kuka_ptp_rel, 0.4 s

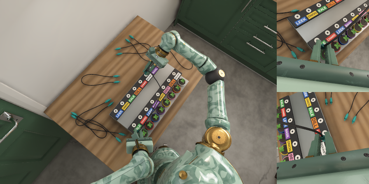R joints 89 67 -59 78 -93 109 -101, 549 -364 160, 11 69 -71, 99 -17 0, 12. L joints 112 17 -83 132 -146 87 46, 398 -81 166, 45 -55 -71, -77 -64 1, 12. Torso joints 225. Base. Camera 373 21 1030, 15 -29 -95, -80 -59 5

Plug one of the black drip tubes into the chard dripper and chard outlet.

R: PTP_REL {A1 -4.81, A2 -1.33, A3 0.89, A4 4.82, A5 1.45, A6 -7.95, A7 6.02}
R: GRIP(0.1)
L: PTP_REL {A1 -3.79, A2 -8.76, A3 -3.90, A4 -11.38, A5 -4.35, A6 -3.69, A7 -0.42}
L: GRIP(0.0)
